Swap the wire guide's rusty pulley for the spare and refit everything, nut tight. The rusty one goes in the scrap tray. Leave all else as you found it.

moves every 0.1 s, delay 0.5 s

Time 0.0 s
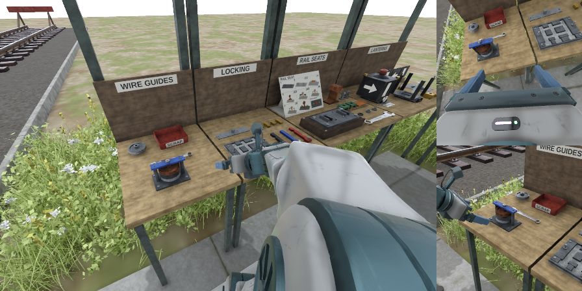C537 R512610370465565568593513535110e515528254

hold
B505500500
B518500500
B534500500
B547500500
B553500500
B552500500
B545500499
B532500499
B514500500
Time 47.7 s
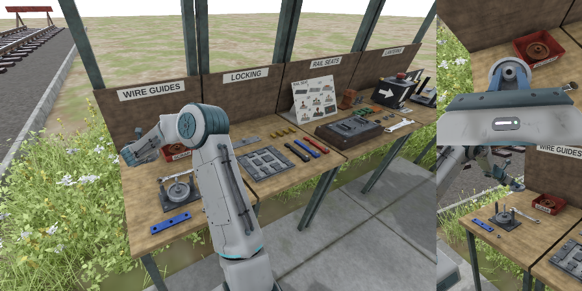C537 R419642424485559579598500519029e491556343

R539496464501503500500
R531502472e511489479
R521507482500502500500e507496492
R511507492e502500499
Re500500499
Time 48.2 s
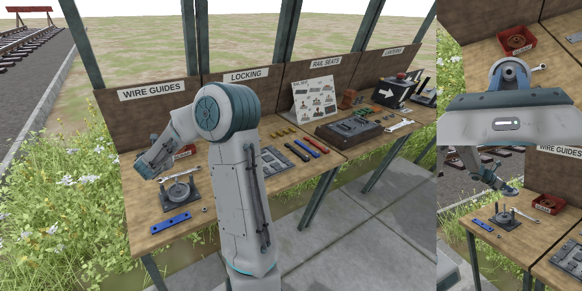C537 R441636403488559580599500514029e503539326

hold
hold
hold
hold
R500500499
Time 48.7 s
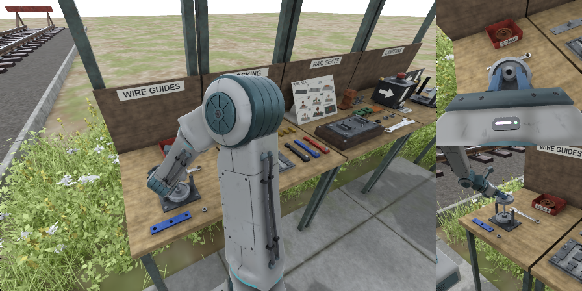C537 R455638391491558581599500511029e507534316

R500502499
R500506499
R501510499
R500507499
R500502499
R500498499
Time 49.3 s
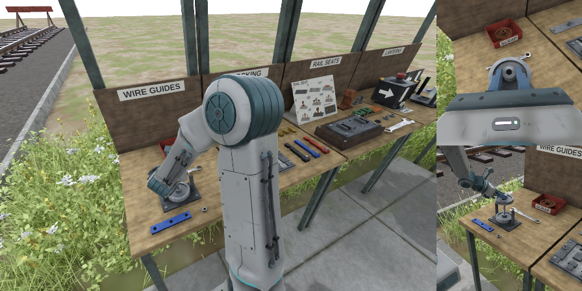C537 R455638391491559581599500511029e507534316

hold
R500499500
R500503499
R500509499
R500516499
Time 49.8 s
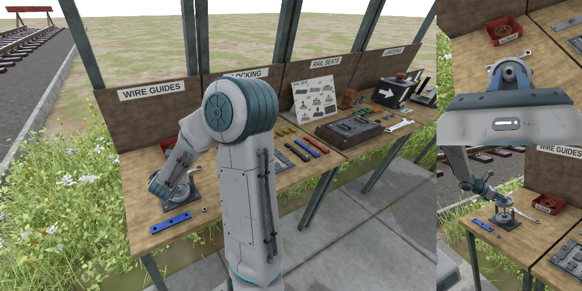C537 R455642391492558581599500511029e507536320

R500520500
R500521500
R501519500
R500515500
R500512500501500500518
hold
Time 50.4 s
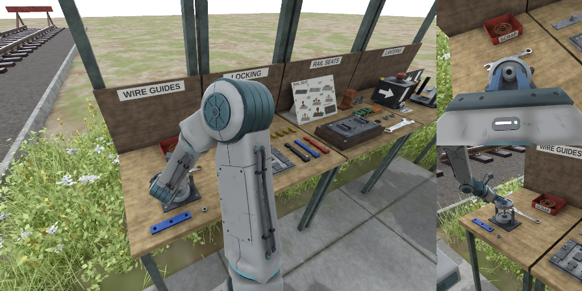C537 R455646391492558581599500511029e506538325

hold
hold
hold
R500501500
hold
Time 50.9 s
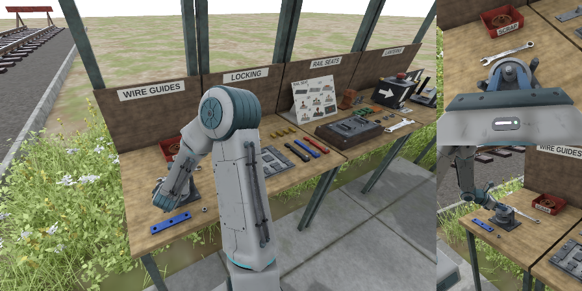C537 R455656391491558581599500511046e504545334

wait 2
R501487498498501500500
R501475496496504500500
R502471490492511500500
R502479484486518501500
R501491477481524502500e498491482
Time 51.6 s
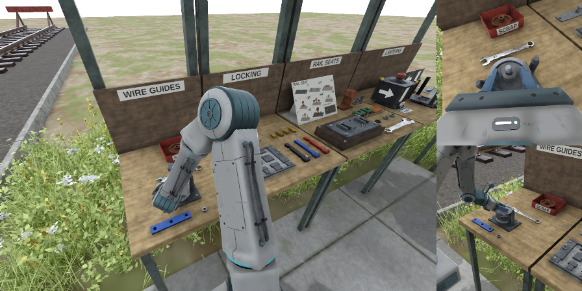C537 R455656391492558581599500511047e503545335

R501503472478528504500e499500499
R501513470476530507500e499506511
R500519468476531509500e501509518
R498523467477532512500e505511521
R497525467478533515500e509511521
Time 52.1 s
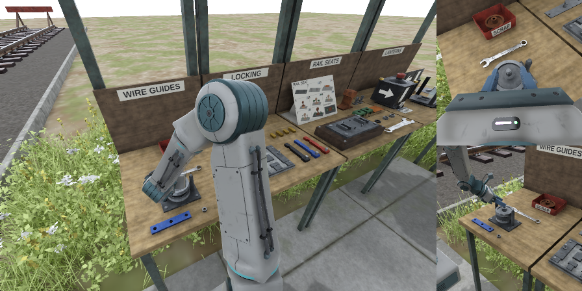C537 R456646387503567574600500496047e504537322

R496527468480533518500e513510519
R495529470483532519500e515510517
R495529477488525516500
R496526485492516511500
R498516492496508506500
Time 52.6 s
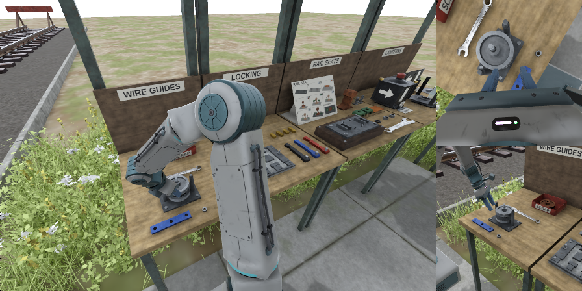C537 R455652371521592533583501445047e504539326

hold
R501500499
hold
hold
hold
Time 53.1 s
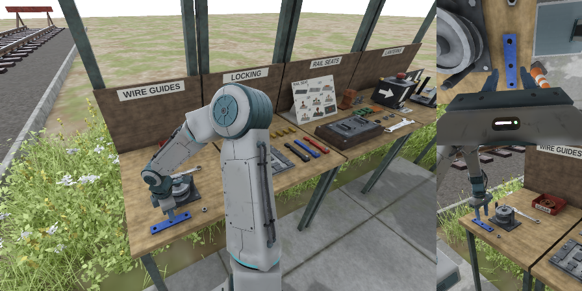C537 R452666358501600501547500412047e509544335

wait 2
R500501500
hold
R499501501
hold
R500500500
R500501499
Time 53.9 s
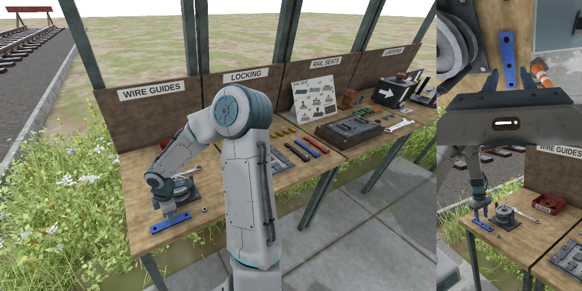C537 R452668357500600500545500411047e510545335

R500508499
R499516500500499500500
R499519500
R499519500
R499515500
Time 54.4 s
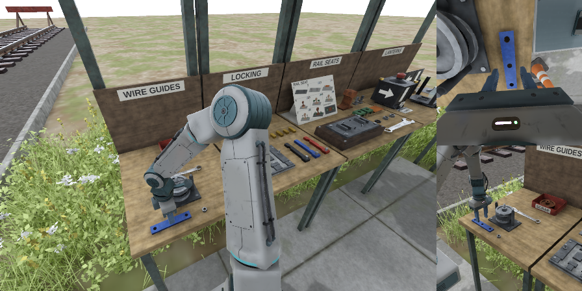C537 R452668357500600500545500411047e510545336

R500511500
R500506500
hold
hold
R500500500500500500460
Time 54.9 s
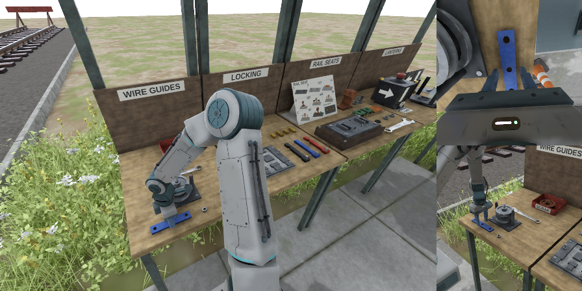C537 R452676357500600500545500411047e506549340

R500500500500500500460
R500500500500500500460
R500500500500500500490
R500500500500500500490
R500500500500500500490
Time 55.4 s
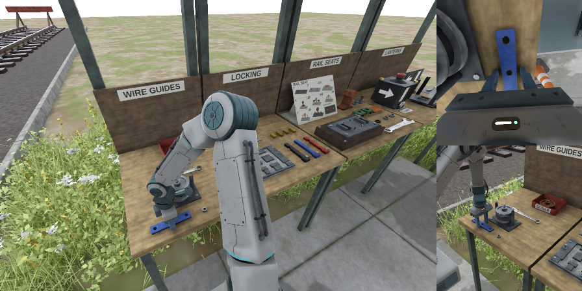C537 R452679357500600500546500411047e504550341

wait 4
R500488501
R500474503
R501459507
R502451512
R502451520e521487484
R503456528e518494492
R504463537e513501501
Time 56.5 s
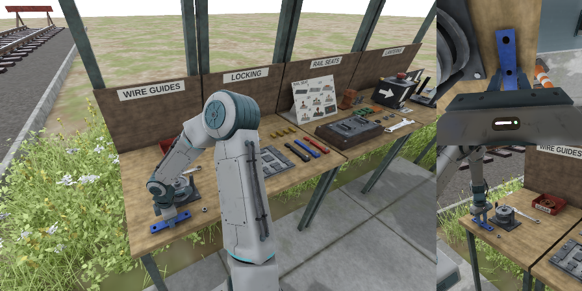C537 R452676357500600500546500411032e505550340

R504469543500501500500e509506507
R504477545e505510514
R504485544e502513517
R503497533
R502506521
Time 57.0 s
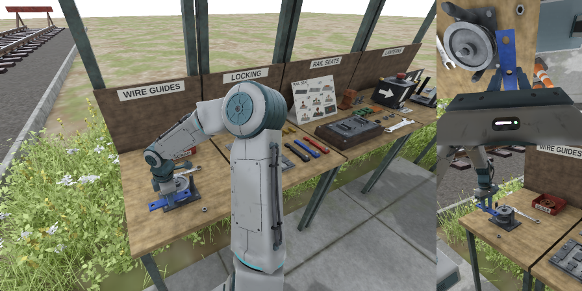C537 R453652368500600500546500411032e515542332

R500506509
hold
hold
hold
hold
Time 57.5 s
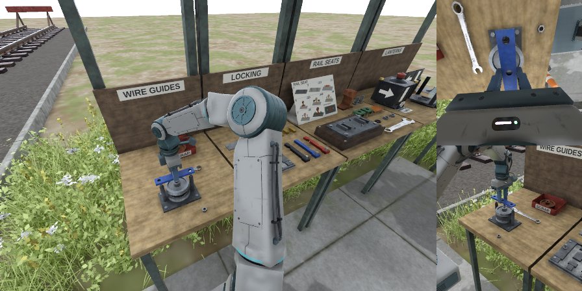C537 R455645388500600499545500411032e518548339

R501500500
R501502500
R500507500
R500510500
R500511500
R501510500
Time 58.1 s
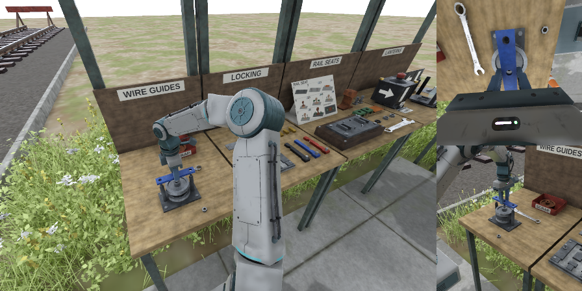C537 R455646390500600500545500411032e518549340

R500509500
R500508500
hold
R500502500
hold
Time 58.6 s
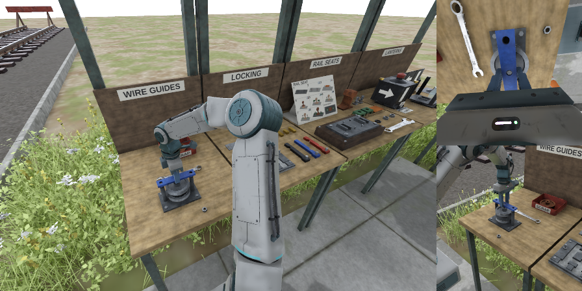C537 R455651390499600500545500411032e517550342

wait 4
R500499500
R500497499
hold
R500499500
R500502500
R500503500
hold
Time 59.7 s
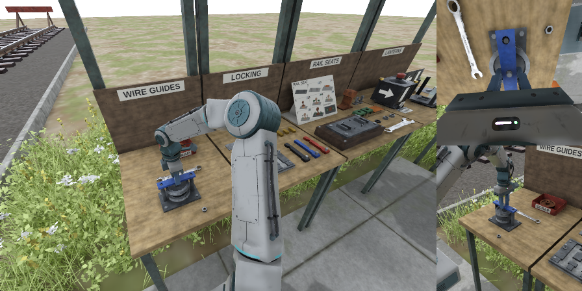C537 R455653390499600500545500411032e517551343

hold
R500499500
R499497500
hold
R500499500
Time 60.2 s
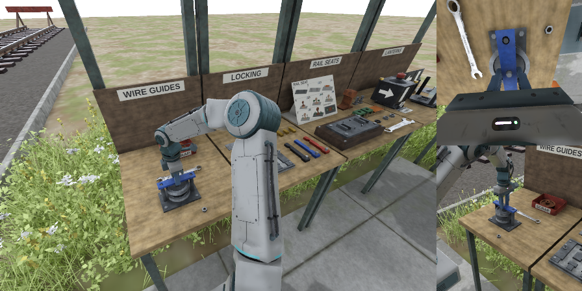C537 R455653390499600500545500411032e517551343

R500502500
R500503500
hold
hold
R500499499
R500497499
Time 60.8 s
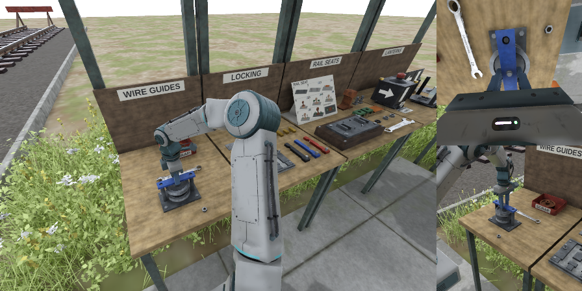C537 R455653390500600500545500411032e517551343

hold
R501499500
R500502500
R500503500
hold
hold
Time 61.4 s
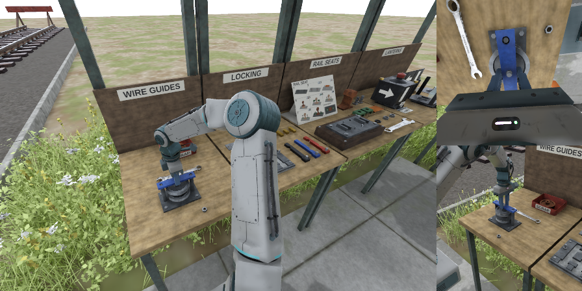C537 R455653389500600500545500411032e517551343

hold
hold
R500500500500500500514
hold
hold
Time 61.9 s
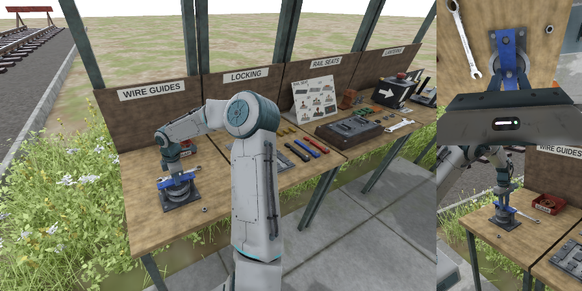C537 R455654389500600500545500411032e517552343

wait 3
R502487499
R505474497500499500500
R511469493500495500500e513486483
R519476488500492499485e518485481
R528490483500488499500
R536505478500484500500
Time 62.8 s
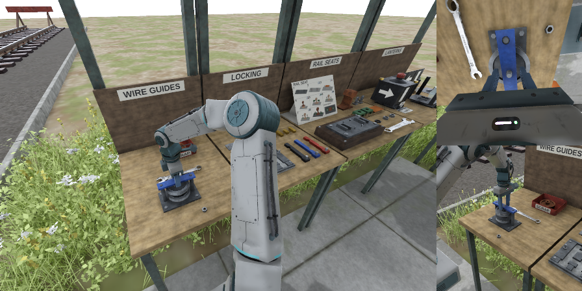C537 R455654389500600500545500411046e517552343

R541520476499482500500
R543531476499482499500
R537540478500484499500
R529543482500487500500
R518540489500492500500
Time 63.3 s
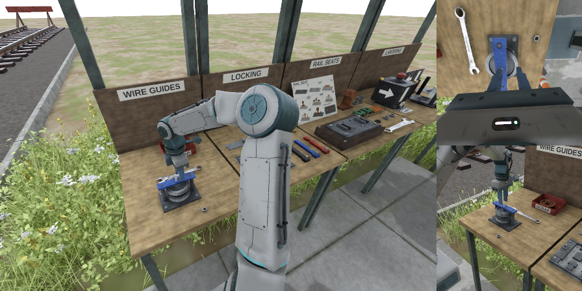C537 R462643385500600500555500416031e524544334

R509532495500496500500
R503519498
hold
R500500500500500500500
hold
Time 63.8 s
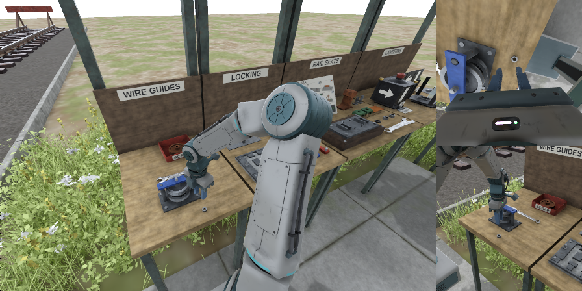C537 R482659373500600500577500436031e534543330

hold
hold
R499508499
R499516499500499500500e499509512
R499520499e498512514
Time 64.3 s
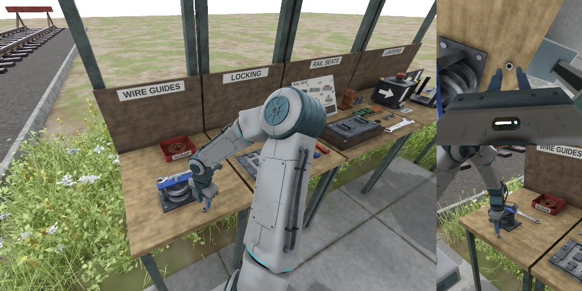C537 R484668371500600500579500439031e535546334

R500519500
R499516500
R499511500
R500506500
hold
hold
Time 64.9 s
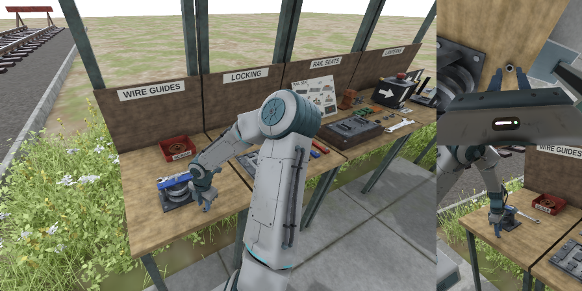C537 R484673371500600500580500440031e534550338

R500500500500500500469
hold
hold
hold
hold
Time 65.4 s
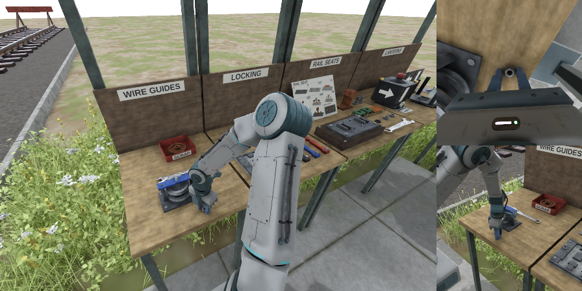C537 R484679371500600500580500440031e532552342

hold
R499487501500499500500
R496473502500496500500
R489460505500490500500
R481454509500484500500
R473453514500477499500
R466457517499471499500
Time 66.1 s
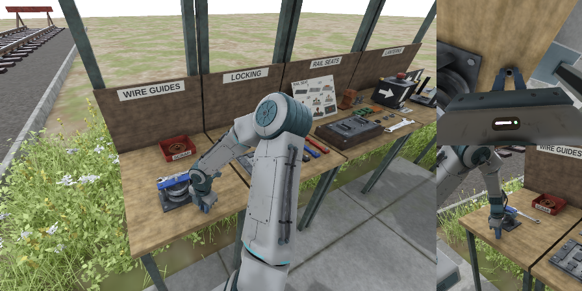C537 R484678371500600500580500440018e532552341

R461462519499467500500e496513517
R460468520500466500500e493517522
R465477518500469500500
R471487515500475500500
R481498510500484500500
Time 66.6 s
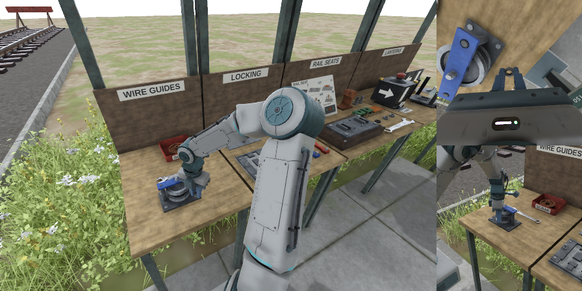C537 R474656376500600501594500465018e534547335

R491505505501492500500
R497506501
hold
hold
hold
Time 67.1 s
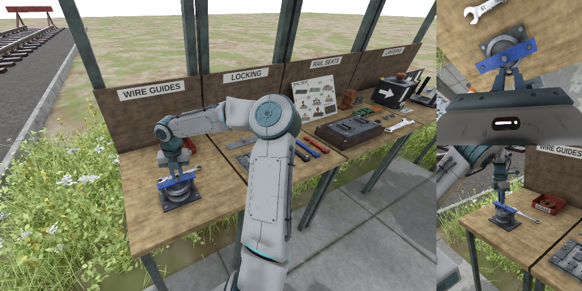C537 R457643385500600500599500517018e530554344

hold
R499501508
R498503514
R499504511
R500504504
R500504500
R500506500
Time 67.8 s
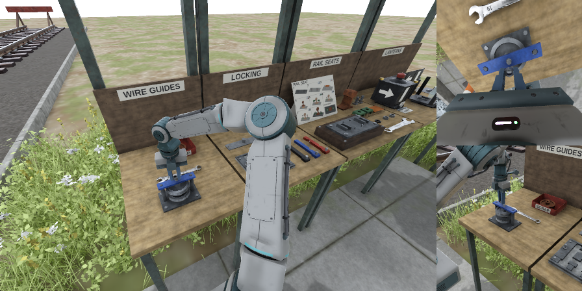C537 R455645386500600500598500521018e528556347

R500508500
R500508499
R500507499
R500508499499500500500
hold
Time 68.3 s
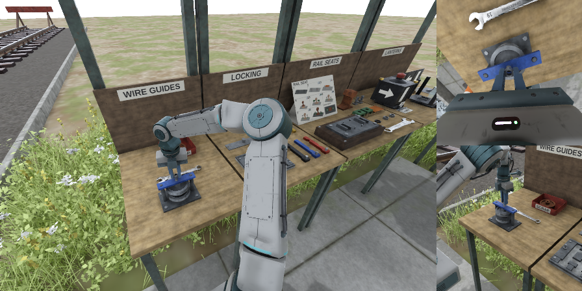C537 R455647390500600500598500521018e527559349

hold
R500502499
R500497499
R500496499
R500496500
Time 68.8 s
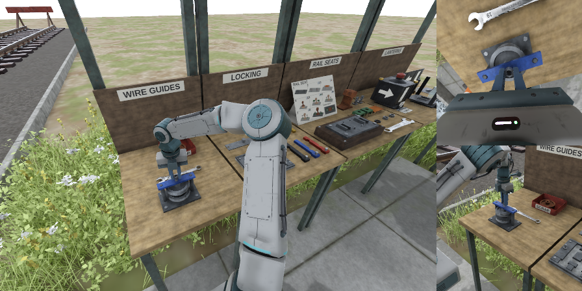C537 R455649390500600501598500521018e527559350

hold
hold
hold
hold
hold
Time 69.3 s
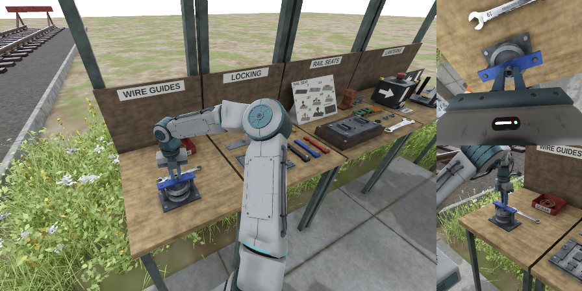C537 R455648390500600500598500521018e527559349

R500502500
R500504500
R500507500
R499508500
hold
R500502500
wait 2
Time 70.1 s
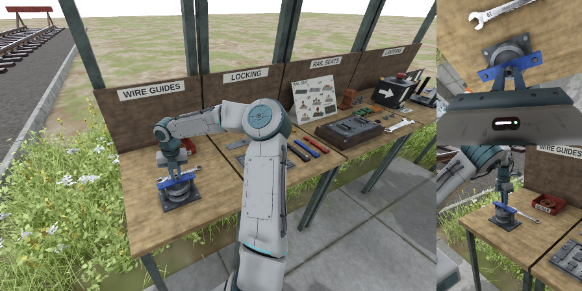C537 R455648390500600500598500521018e527559349

R500499501500524500500
R500499501500549501500e489487490
R500499501501560501500
R500499501501561501500
R500499501501561501500
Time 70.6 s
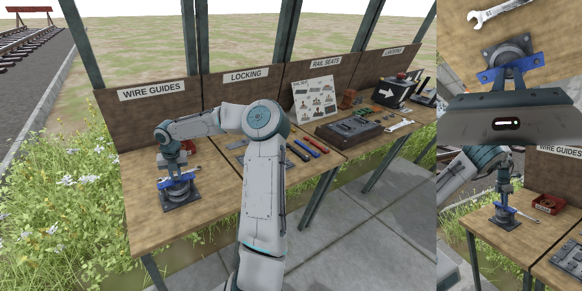C537 R455650390500600500598500521018e527560350

R500499501501560501500e485487488
R500498501501560501500
R500498501501560501500
R500498501501561501500
R500498501501561501500
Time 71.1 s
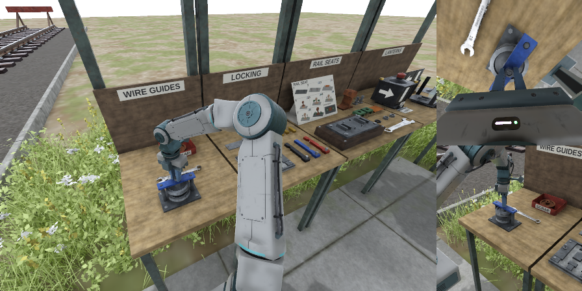C537 R455651390500600500584500446018e521554345

R500498501501560501500
R500498501501560501500
R500497501501560501500e488493489
R500497501501560501500
R500497501501560501500
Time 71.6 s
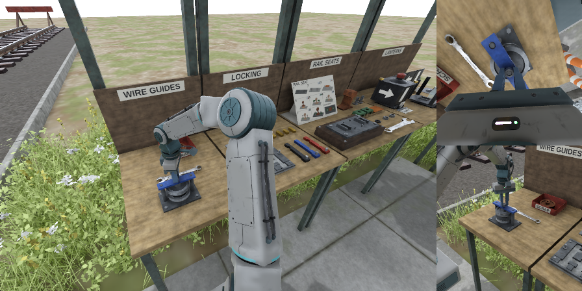C537 R455651390500600499489499401018e512548339

R500497501501561501500
R500497501501561501500
R500497501501560501500
R499497501501560501500
R499497500501560501500e490497491
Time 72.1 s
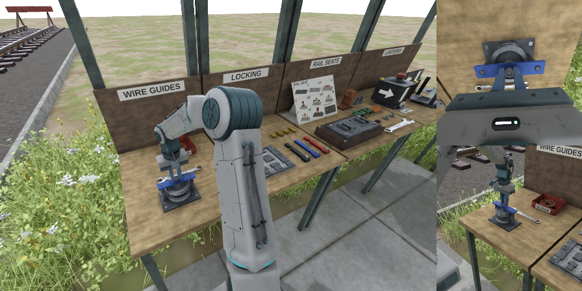C537 R455651390500600499406500465018e504544334

R499496500501560501500
R499496501501557501500
R500496501501542501500
R500496501501524501510
R500496501501510501509
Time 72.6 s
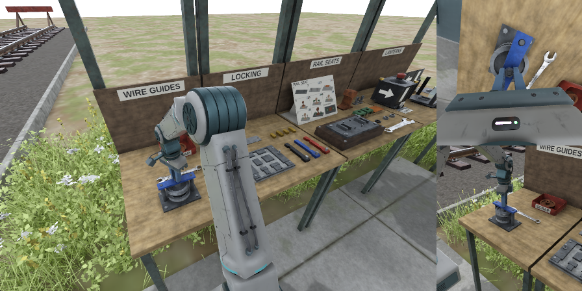C537 R455651390500600499427501568018e496543329

hold
R500500499
hold
hold
hold
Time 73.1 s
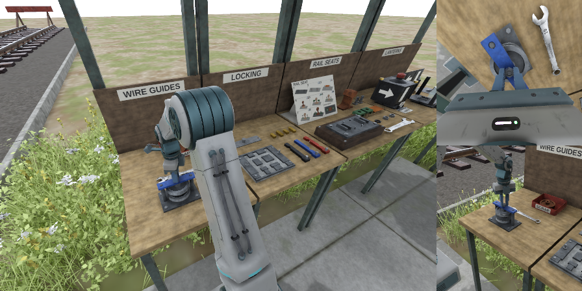C537 R455651390500600499502501600018e491542326

hold
R500500500500477499500
R500500500500454499500
R501500500500445499500
R501500500500445499500
R500500499500444499500e515501509
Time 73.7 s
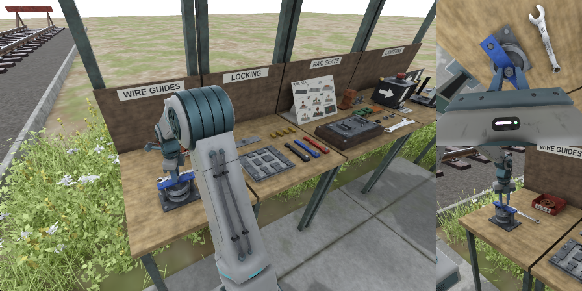C537 R455650390500600500504500600027e491542325

R500500500500444500500
R501500500500445500500
R500500500500445499500
R500500500500444499500
R500500500500444499500
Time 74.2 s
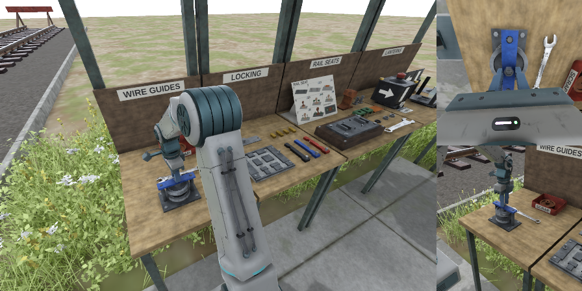C537 R455650390500600500437500577027e495542328

R501500500500444499500e516505509
R500500499500444499500
R501501500500445499500
R500500500500445499500
R500500500500444499500
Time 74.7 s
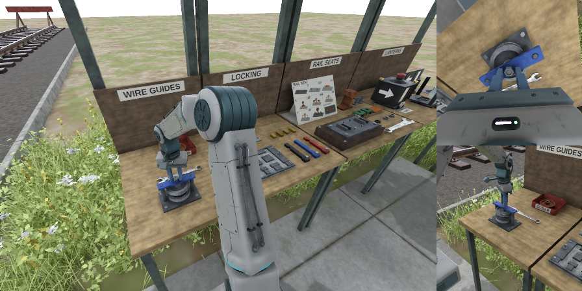C537 R455650390500600500401500486027e502543332

R500500500500444500500e518509512
R501500500500444500500
R501500500500445499500
R500500500500445499500
R500500500500447499500e515512513
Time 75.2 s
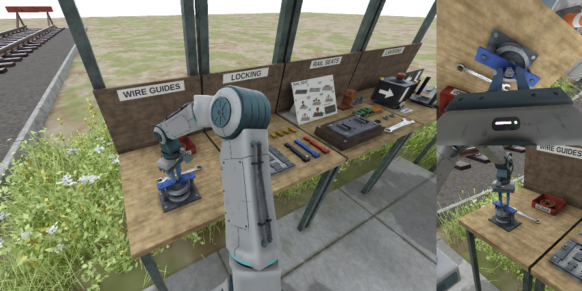C537 R455650390500600500460500408027e510546337

R501501500500461499500
R500500500500478500500
R499500500500491500500
hold
hold
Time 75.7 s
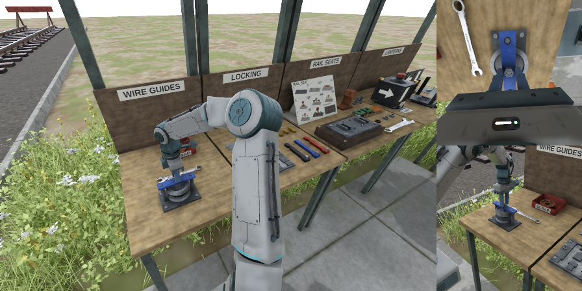C537 R455650390500600500557500418027e518551342

R500500499500500500473
hold
hold
hold
R501500499500504500500
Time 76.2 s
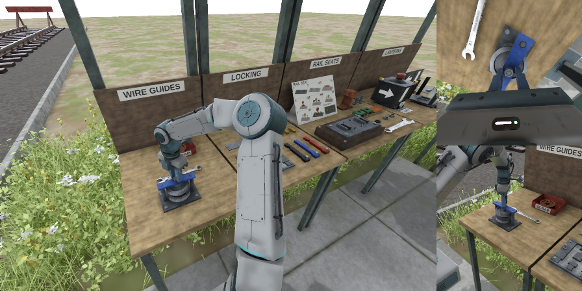C537 R455650390500600500585500447027e521554345

R501500499500523500500
R500500499500543500500
R500500499500554501500
R500500500500557501500
R500499500500556501500e487492489
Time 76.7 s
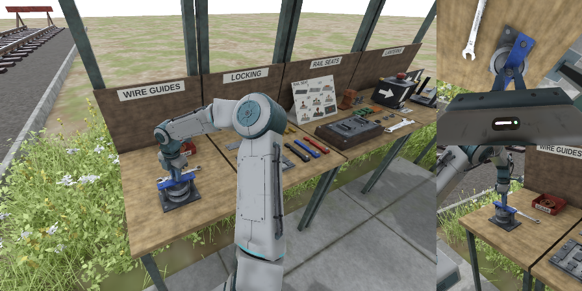C537 R455650390500600500585500447018e522554345

R500499500500556501500
R500499500500556501500
R500499500500556501500
R500499500500556501500
R500499501501556501500
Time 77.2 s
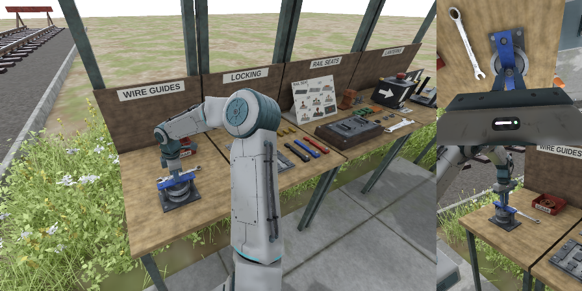C537 R455650390500600500528500404018e515549341

R500499501501555501500
R500499501501555501500e490495492
R500499501500556501500
R500499501500556502500
R500498501501556501500
